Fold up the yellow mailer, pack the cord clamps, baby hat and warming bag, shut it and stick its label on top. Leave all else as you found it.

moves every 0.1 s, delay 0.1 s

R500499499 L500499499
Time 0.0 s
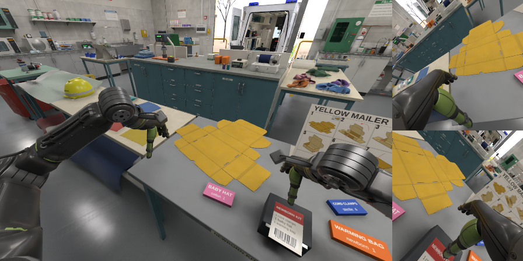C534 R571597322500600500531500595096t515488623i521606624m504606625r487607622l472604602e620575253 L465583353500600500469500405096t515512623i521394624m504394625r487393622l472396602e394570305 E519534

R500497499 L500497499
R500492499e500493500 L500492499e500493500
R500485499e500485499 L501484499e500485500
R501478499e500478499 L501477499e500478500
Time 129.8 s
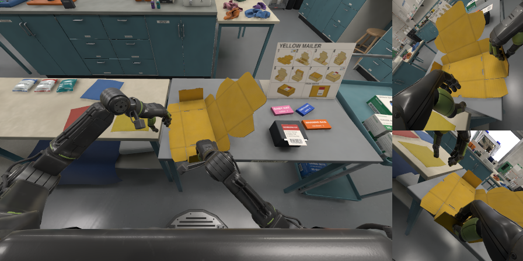C554 R507642318499600507481493598000t517543622i523555625m505556624r487556622l473555609e566626247 L462623345500600500423500436033t515477624i521429625m505429625r487428622l472426609e394594278 E500554

hold
hold
R513498497500493500500
R524497495500485500500
R529497494500481500500
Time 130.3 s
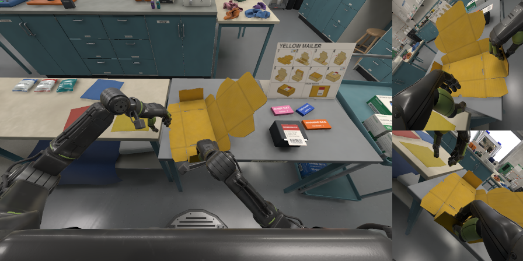C554 R511641318498600507474493596000t517543622i523556625m505556624r487556621l473555609e575625247 L462623345500600500423500436033t515477624i521429625m505429625r487428622l472426609e395594277 E500554

R528497494500480500500
R526497496500481500500i497483492r500497499
R525498499500481500500
R525499501500481500500
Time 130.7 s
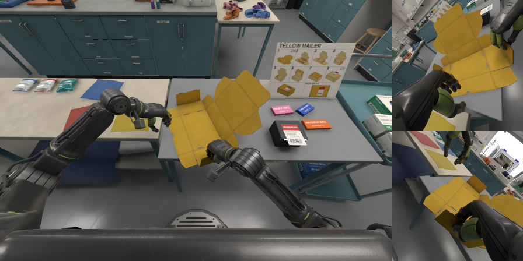C554 R521640317496600506448493585000t517544622i522556625m505555624r488553620l473554609e594616248 L462623345500600500423500436033t515477624i521429625m505429625r487428622l472426609e394594278 E500554

R525499502500481500500
R523499503500481500500i498482492m500497499r500499500
R522500504500481500500
R522499507500481501500
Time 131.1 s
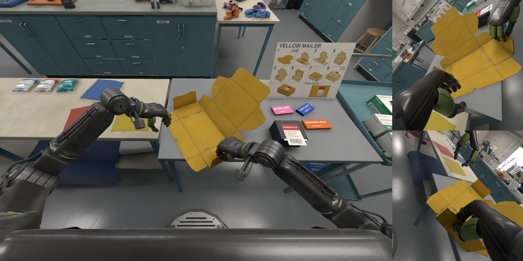C554 R531640318495600505426493567000t518544622i523557625m505554623r488551620l473554609e609604251 L462623345500600500423500436033t515477624i521429625m505429625r487428622l472426609e394594277 E500554

R521499509500481501500
R520499511500481500500
R520500512500480499500i496481491r501498499
R518499514501480500500
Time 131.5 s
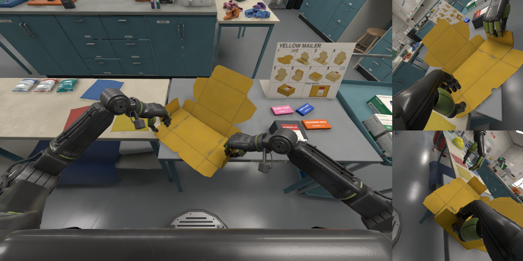C554 R540640323494600503410493543000t519544622i523557625m505555624r487552621l473554609e615596257 L462623345500600500423500436033t515477624i521429625m505429625r487428622l472426609e394594277 E500554

R515499516501481500500
R512499516500482500500
R511499516500482499500
R508499515501484499500
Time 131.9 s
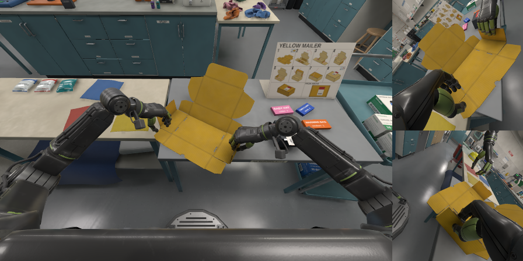C554 R547641329492600501402492517000t517544622i519557625m505554624r488550620l473554609e612595266 L462623345500600500423500436033t515477624i521429625m505429625r487428622l472426609e394594277 E500554

R505499514501486500500
R503499513500486500500t500521490i501479491
R503498513500487499500
R502498508500492499500
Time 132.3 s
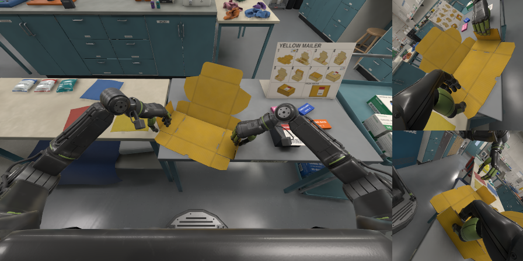C554 R549641336492600499400492495000t517545622i517558625m505554623r488550620l473554609e606595275 L462623345500600500423500436033t515477624i521429625m505429625r487428622l472426609e394594277 E500554

hold
Rt500521490i503477490
R500499498501500500500
hold
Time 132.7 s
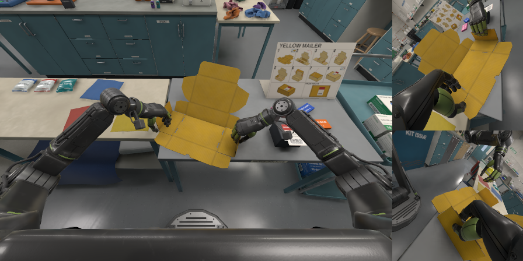C554 R550640337493600499401493491000t517545622i518558625m505554623r488550620l473554609e606594275 L462623345500600500423500436033t515477624i521429625m505429625r487428622l472426609e394594277 E500554

R500499499500499500500
R500500499500495500500
R500500498500491500500t498521489
R500500498500488500500
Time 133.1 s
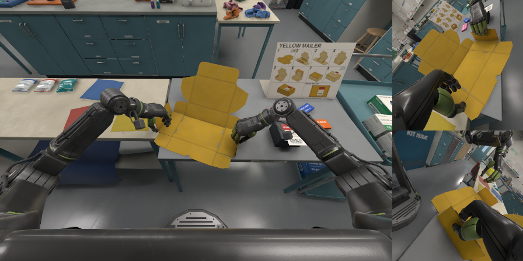C554 R550641337492600499401492486000t517545622i518558626m505554623r488550620l473554609e605594277 L462623345500600500423500436033t515477624i521429625m505429625r487428622l472426609e394594277 E500554

R500500498501488499500
R500500497501488499500i501476488m499499500
R499500497500488500500
R498500498500488500500t496520490i500477489m500496498
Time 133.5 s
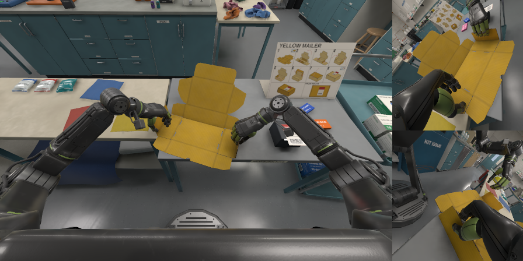C554 R550641336493600498405493470000t519544622i521559626m504553623r488550620l473554609e602594281 L462623345500600500423500436033t515477624i521429625m505429625r487428622l472426609e394594277 E500554

R497499498500488499500i497478490
R498499498500491499500i496481491m501494497
R499499499500495500500
hold
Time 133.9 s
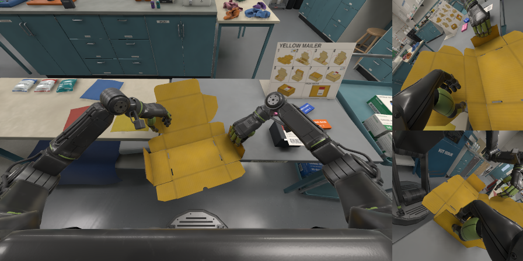C554 R549641336494600496410493456000t515543622i517556625m504555624r488553621l473554609e600593284 L462623345500600500423500436033t515477624i521429625m505429625r487428622l472426609e394594277 E500554

Ri503480491
hold
hold
Rt497522489i496483492
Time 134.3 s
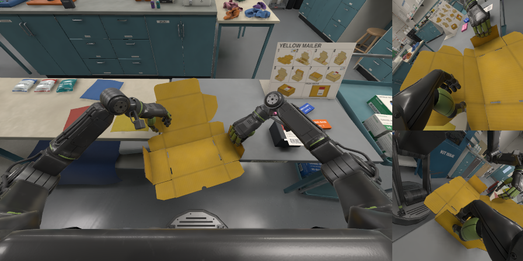C554 R549641336493600497411492455000t517543623i525555625m505554624r488552621l473554609e599593284 L462623345500600500423500436033t515477624i521429625m505429625r487428622l472426609e394594277 E500554

hold
R499499498
R499499498i499482492
hold
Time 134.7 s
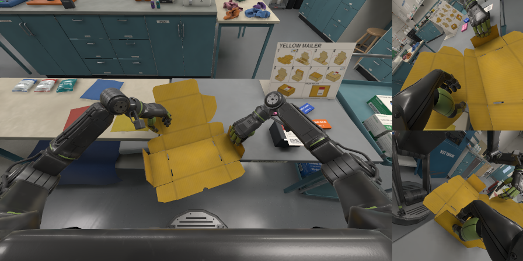C554 R549641336493600497411492455000t516543623i520556625m505554624r488553621l473554609e600593284 L462623345500600500423500436033t515477624i521429625m505429625r487428622l472426609e394594277 E500554

hold
R500499499500504500500
R500499499500509500500 L500499498500501500500
R500499499500511500500 L500496494497505502500
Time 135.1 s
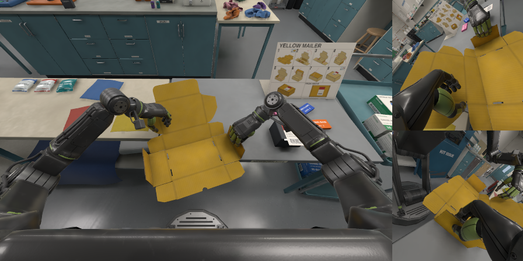C554 R549641335493600497409492459000t516543623i523555625m505554624r488553621l473554609e601594282 L462623345500600500423500436033t515477624i521429625m505429625r487428622l472426609e394594277 E500554

R500499499500512500500 L500494491493509505500
R500499499500512500500 L500493490491510507500
R499499499500511500500t498524488i497484492 L500494490491510507500
R498499499500511500500 L499494489492511506500
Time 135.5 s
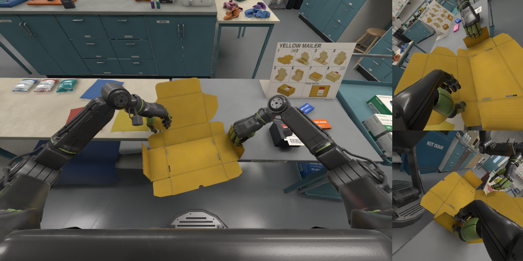C554 R549641336493600498403493475000t516542623i523554625m505554624r488554621l473554609e604595278 L461621341492599490416488447033t515477624i521429625m505429625r487428622l472426609e396591283 E500554

R497499499499512501500 L499494489492511506500
R496499499500512501500 L500494488491510507500
R497499499500510500500 L500493489491510507500
R498499499500507500500 L500493489491511506500
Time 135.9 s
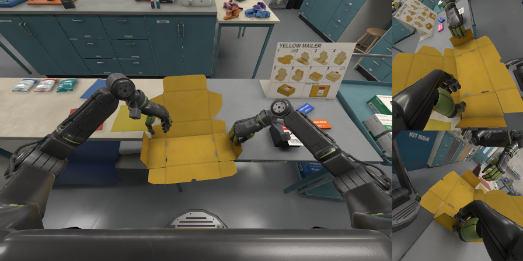C554 R547641336492600500401492491000t516542623i524554625m505554624r488554621l473554609e606596274 L461619337481596480411474462033t515477624i521429625m505429625r487428622l472426609e399587289 E500554

R498499499500505500500 L500494490492510506500
Rt499525488m500495498r500495498 L500497493495506504500
hold
hold
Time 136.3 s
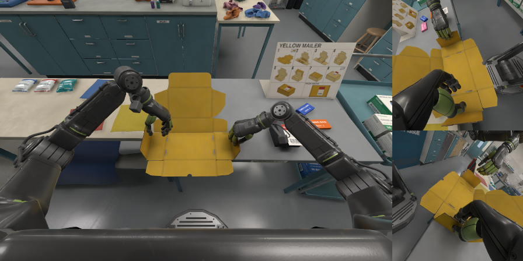C554 R547641336492600500400492497000t516542623i524554625m504554624r488554621l473554609e606596273 L460617333471592473410465476033t515477624i521429625m505429625r487428622l472426609e402586292 E500554

hold
R501499504500501500500i496484492r501494497l501500500
R502499508500502500500
R502499510500503500500
R502499509500503500500t500519491i500488494m500496498r501496498l499500500
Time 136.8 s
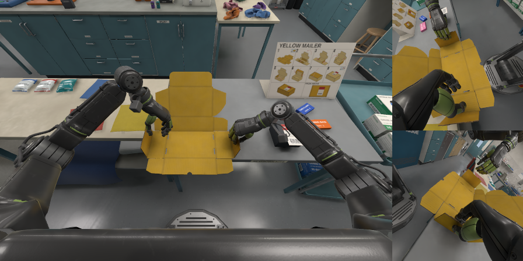C554 R547641338492600500400492499000t515542623i520554624m504554624r487553621l474554609e605596275 L461617333472592473410465476033t515477624i521429625m505429625r487428622l472426609e402586292 E500554

R501499505t500506498i501495499m500499500r500499500l499500500
Rt500499500i501501500m500501500r500502500l500501500
Rt500497500i500503500m500503500r500504500l500504500
Rt500495500i500505500m500505500r500505500l500506500
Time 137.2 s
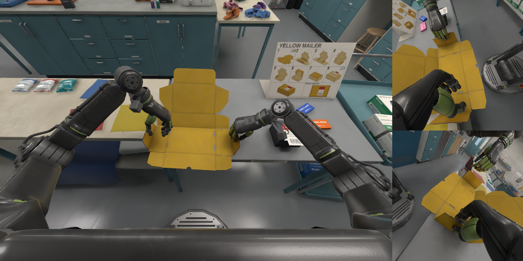C554 R548641340492600500400492501001t516540623i521556625m504556625r487555621l474555609e605596275 L461617333472592473410465476033t515477624i521429625m505429625r487428622l472426609e402586292 E500554

Rt500483500i500516500m500515500r500512500l499514501
Rt500484501i500513501m500513501l500512501
Rr500511501l500509500
Rl500507499
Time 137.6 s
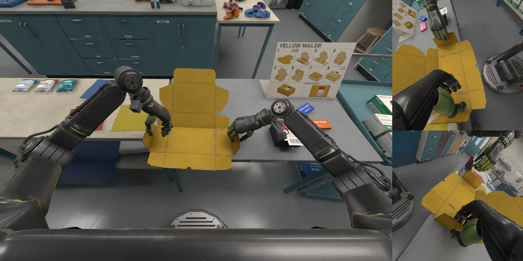C554 R548641340492600500400492501030t515525624i521570625m504569625r487567621l473569610e605596275 L461617333472592473410465476033t515477624i521429625m505429625r487428622l472426609e402586292 E500554

Ri500501500m500501500
hold
hold
hold
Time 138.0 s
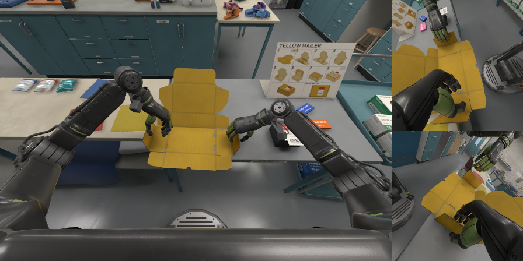C554 R548641340492600500400492501034t515522624i521571626m504571625r487571622l473574609e605596275 L461617333472592473410465476033t515477624i521429625m505429625r487428622l472426609e402586292 E500554

hold
R500498500
R500496500
R500492499
R501479499
R503466497
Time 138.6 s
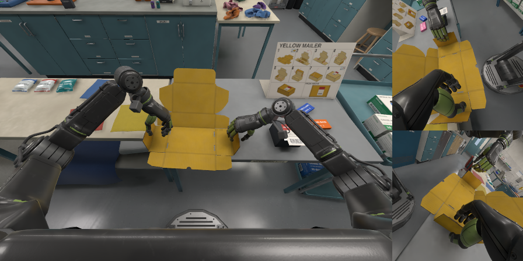C554 R548637340492600500400492501034t515522624i521571626m504571625r487571622l473574609e605595276 L461617333472592473410465476033t515477624i521429625m505429625r487428622l472426609e402586292 E500554

R506463490499501498500
R509467481499502495500
R514478467499504492500e525481482
R518488455499505489500
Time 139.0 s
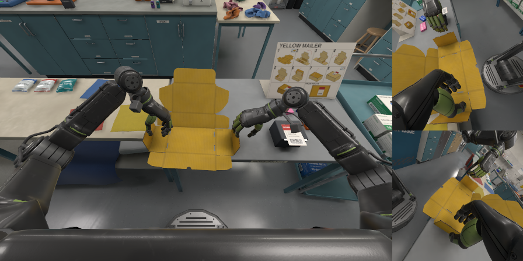C554 R553624333500600500400500504034t515522624i521571626m504571625r487572622l473574609e613588272 L461617333472592473410465476033t515477624i521429625m505429625r487428622l472426609e402586292 E500554

R520493449498505488500
R520494449498505488500m500501500r500501500
R515498451498506491500 L499499499
R509504453498506494500t500495500i500505500m500505500r500505500l500505500
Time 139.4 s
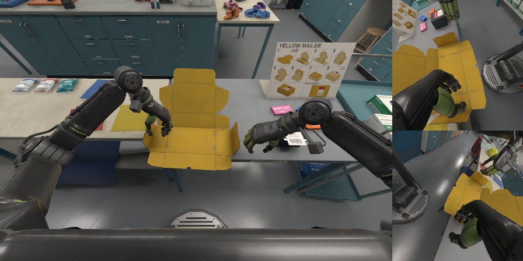C554 R561622312516599498402516512034t515522624i521571626m504572625r487572622l473574609e625577257 L460617333472592473410465476033t515477624i521429625m505429625r487428622l472426609e402586292 E500554

R500512457497507500500m500505500
R492519460497508506500t500495500i500505500m500505500r500505500l500505500
R486525463497509510500t500494500i500506500m500506500r500506500l500505500
R483528464497510512500
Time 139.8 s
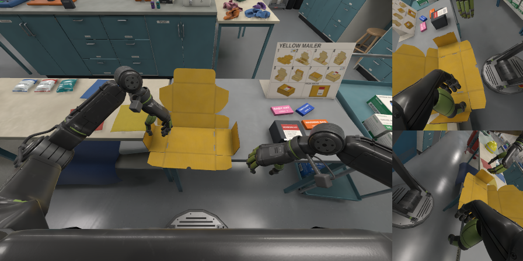C554 R558630294510599492403511523047t515516624i521578626m504578625r487579622l473581609e631566245 L460617333472592473410465476033t515477624i521429625m505429625r487428622l472426609e402586292 E500554

R482530464498510513500t500492500i500508500m500507500r500507500l500507500
R483527467498509512500
R489516479499506507500
R495505492500502503500
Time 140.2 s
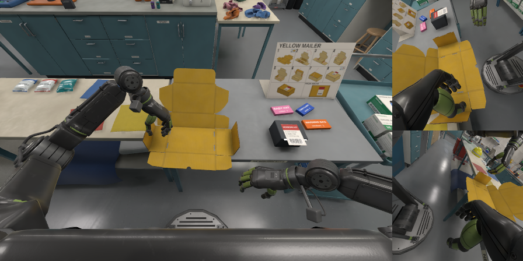C554 R551641281493599489406498534062t515509624i521586626m504585625r487585622l473588609e632561241 L460617333472592473410465476033t515477624i521429625m505429625r487428622l472426609e402586292 E500554

hold
hold
hold
hold
R499499500
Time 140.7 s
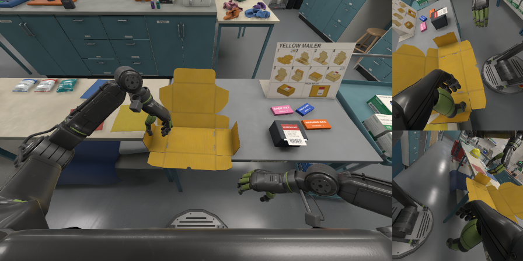C554 R551641281493599489406497534062t515508624i521586626m504585625r487585622l473588609e632561240 L460617333472592473410465476033t515477624i521429625m505429625r487428622l472426609e402586292 E500554

R499499501
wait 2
R499499499
hold
Lt504498501i500496501m499499500
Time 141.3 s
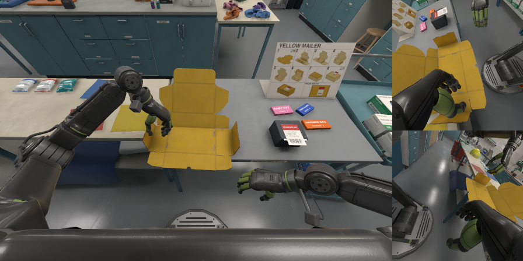C554 R551641282493599489406497534062t515508624i521586626m504585625r487585622l473588609e632562241 L460617333472592473410465476033t515477624i521429625m505429625r487428622l472426609e402586292 E500554

Lt529485498i501479500m499487503r500495501l500499500
Lt548465485i503454491m499459502r499476501l497491499
Lt546447468i505445481m500441492r497457496l494479496
Lt518440457i504457478m501441478r496445483l491465486
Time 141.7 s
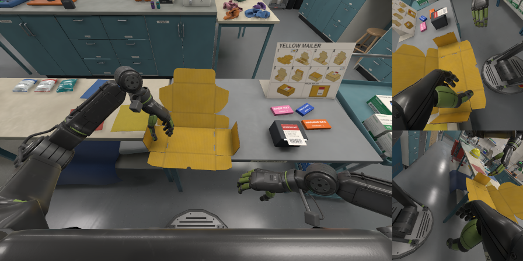C554 R551641282493599489406497534062t515508624i521586626m504585625r487585622l473588609e632562241 L460617333472592473410465476044t564445611i524383618m503388627r486403623l469416608e402586292 E500554

Lt494453464i502477484m501465480r497458480l492467482
Lt486473479i501491492l495478485
Lt490489493i501494493m500491492r499490491l498492493
Lt494496498r499493493l499494494
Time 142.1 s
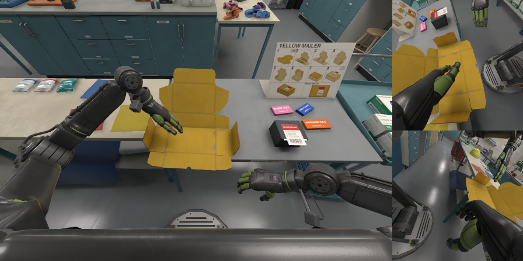C554 R551641282493599489406497534062t515508624i521586626m504585625r487585622l473588609e632562241 L460617333472592473410465476027t559398575i526360600m504351606r483360603l461382590e402586292 E500554

Rt505502501i500503499m500501500 Lt496499501m500496496l499495495
Rt529517500i501518497m500512501r500505500l499501500 Lt497499500
Rt550541487i503534490m500536498r499520498l497508498 Lt495498500r500499499
Rt548563469i504543481m500554486r497540490l493518492 Lt499499499
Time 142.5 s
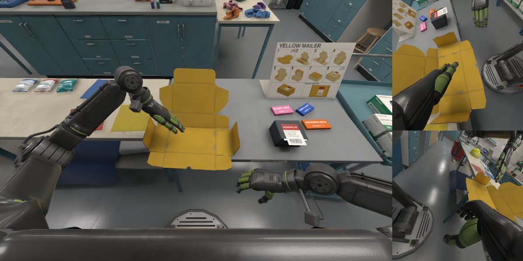C554 R551641282493599489406497534063t546525623i522605622m504601627r487593622l472591608e632562241 L460617333472592473410465476029t554396575i527357597m504347602r482355598l460377585e402586292 E500554

Rt519571456i504535478m500547481r496544484l491524485 Lt501500500
Rt490556462i503521483m501526484r497531483l491527478
Rt483531479i502510490m501510491
Rt489511493i501505495m500507493r499508492l497509490 Lt501500500
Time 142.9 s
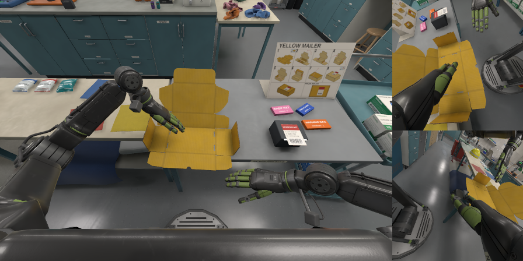C554 R551641282493599489406497534030t562600577i527641599m505648607r483638604l461621589e632562241 L460617333472592473410465476029t555396575i527357597m504347602r482355597l460377585e402586292 E500554

Rt493504499r499507493l499502497
Rt496502500l499501498 Lt501500500
Rm500501498l500500499e499505496 Lt499500500
Rt499501499m500502498e499509491
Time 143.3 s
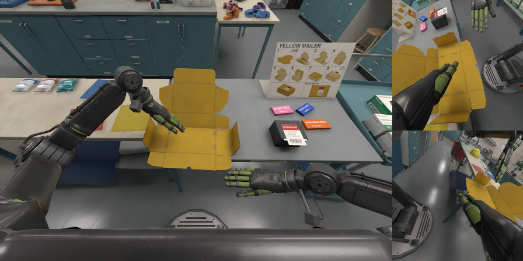C554 R551641282493599489406497534030t556603575i527643597m504654602r482645598l461620589e632563240 L460617333472592473410465476029t556396574i527357597m504347602r482355597l460377585e402586292 E500554

Rm500500499e498511490
Rt501500499m500499501l499503496e497513489
Rl499503496e496517485
Rt499500500e494521483
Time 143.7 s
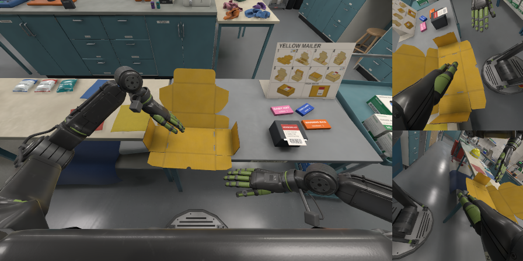C554 R551641282493599489406497534030t556604574i527643597m504653602r482645597l461619590e631568235 L460617333472592473410465476029t555396574i527357597m504347602r482355597l460377585e402586292 E500554

Rt499500500e491525480
Re488529478
Re484532477
Re481534477
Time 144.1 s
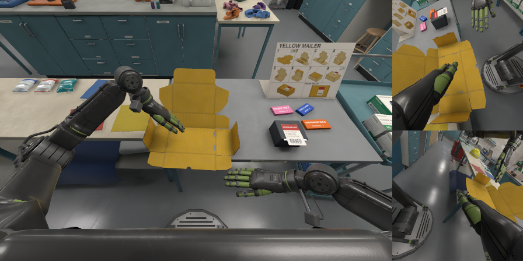C554 R551641282492599489406497534029t555604574i527643597m504653602r482645597l461619590e626580226 L460617333472592473410465476029t555396574i527357597m504347602r482355597l460377585e402586292 E500554

R499498500e477535479
Re474535481
Re473533484
Re481522490
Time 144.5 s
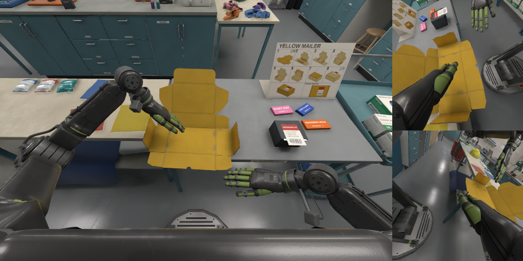C554 R551641282492599489406497534029t555604574i527643597m504653602r482645597l461619589e615595217 L460618334472592473410465476029t555396574i527357597m504347602r482355597l460377585e402586292 E500554

hold
hold
hold
B500501499
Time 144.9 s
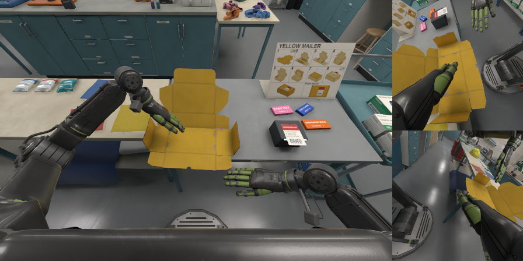C554 R551641282493599489406497534029t555604574i527643597m504653602r482645597l461620589e613597216 L460618334472592473410465476029t555396574i527357597m504347602r482355597l460377585e402586292 E500554

B504509494
B511521486
B517530480
B517531480
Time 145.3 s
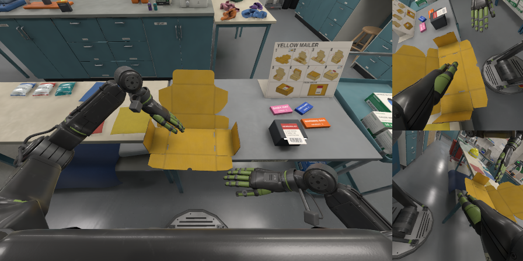C553 R550641282492599489406497534029t555604574i527643597m504653602r482645597l461620589e611597218 L459617334471592474410465476029t556396574i527357597m504347602r482355597l460377585e400586293 E500554

B512522486
hold
hold
hold
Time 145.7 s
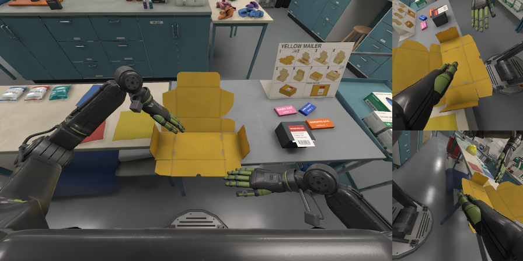C554 R552641281493599489406497534029t555604574i527643597m504653602r482645597l461620589e616596214 L462618333472592473409465476029t555396574i527357597m504347602r482355597l460377585e404586291 E500554

hold
hold
hold
hold
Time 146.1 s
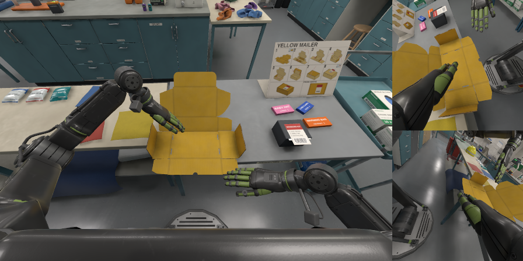C554 R551641282493599489406497534029t555604574i527643597m504653602r482645597l461620589e613597217 L460617334472592473410465476029t556396574i527357597m504347602r482355597l460377585e402586292 E500554

hold
hold
hold
R496517496500503507500 L510508499495494502500
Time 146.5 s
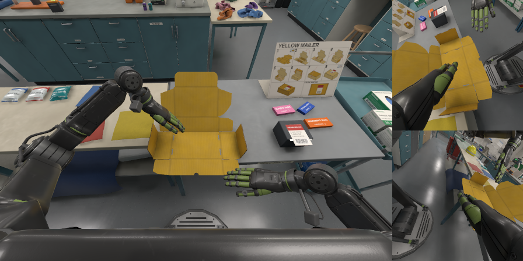C554 R551641282493599489406497534029t555604574i527643597m504653602r482645597l461620589e613597216 L460617333472592473410465476029t556396574i527357597m504347602r482355597l460377585e402586292 E500554

R491535492501506515500l499503497 L520517500490488503500
R489543490501507518500 L525520500487487504500
R489543490501508517500 L525519499487486504500
R488542491501507517500l500502497 L525520499488486504500
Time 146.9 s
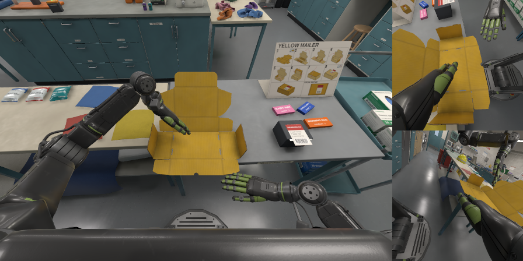C554 R546658278468594491413475543029t555604574i527643597m504653602r482645597l460623586e603602206 L470625333474584453417455466029t556396574i527357597m504347602r482355597l460377585e412589297 E500554

R485540492501507516500l500501498 L523522499489487504500
R480535498501506515500l500500499 L517529499491490503500
R475530502501505514500l500499501 L510535499495494502500
R471525507501505513500 L503532499498497501500
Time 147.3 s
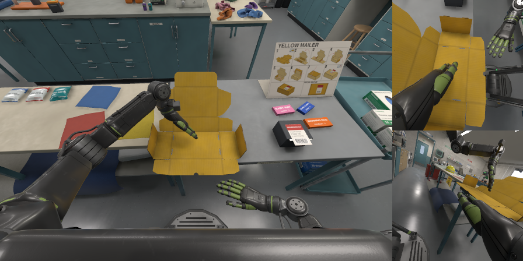C554 R537673277446584496426455550029t555604574i527643597m504653602r482645597l460623585e589611204 L478638332478575438425446461029t556396574i527357597m504347602r482355597l460377585e421594298 E500554

R470521507501504512500 L498523499
R480512505501502507500 L494517499
L493516498500500500500m499500499
L495514497
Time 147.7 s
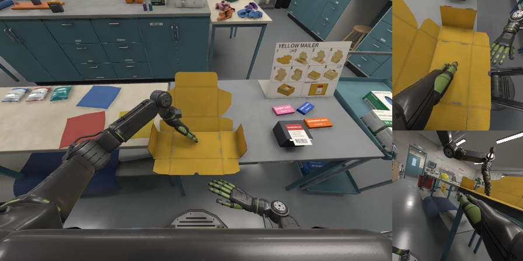C553 R529679280437577499434446552029t555604574i527643597m504653602r482645597l460622585e581617209 L477644334481578440424450459030t556396574i527357597m509346601r487354596l460377585e421596297 E500554

Lr496501501
hold
L499509499m494501502r495502502
Lm494501502r491502502
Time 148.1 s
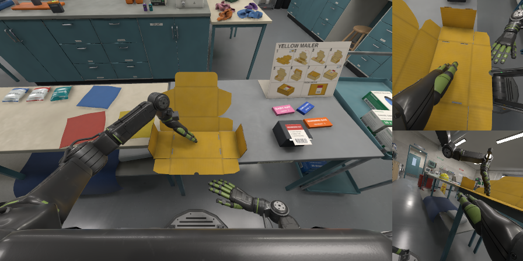C553 R529679280437578499434447552029t555604574i527643597m504653602r482645597l460622585e581617209 L477645334482579442423452458030t556396574i527357597m509346601r488354596l460377585e419597296 E500554

Lm493501502r490502502
R501501502 Lm492501502r490502503
R501501503 Lm492501502r491502503
Lm491500500r491503502
Lm490502501r490502501
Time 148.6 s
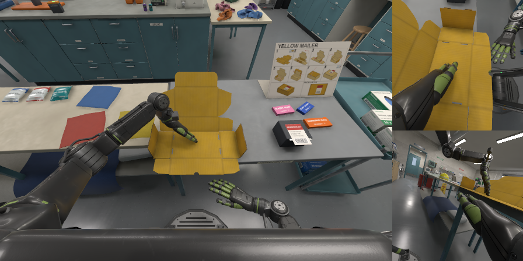C553 R529679280437578499434446552029t555604574i527643597m504653602r482645597l460622585e581617209 L477645333482579442423452458030t556396574i527357597m507346602r487354597l460377585e419597296 E500554

hold
Lm491500500r489503502
R494499508500501501500 Lr488502502
R483499520500502502500 Lm492500498r488503502
